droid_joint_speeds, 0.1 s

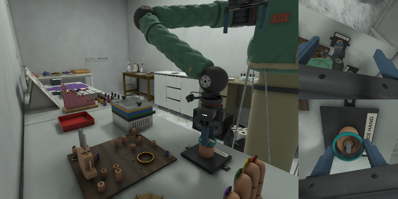R joints 88 39 -122 111 74 -60 -17, 649 -152 881, 0 0 -100, -100 -8 0, 60. L joints 144 3 -121 128 131 -45 91, 441 -134 1262, 0 0 -100, 0 100 0, 110. Torso joints 837. Base. Camera 1161 31 1167, -72 -64 -27, -66 75 -2

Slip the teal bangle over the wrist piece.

[-0.11, -0.04, -0.05, -0.08, -0.14, 0.10, 0.09, 0.55, -0.01, -0.02, -0.02, 0.01, -0.02, 0.03, 0.02, 0.00, 0.015, 0.000, 0.000, 0.00]
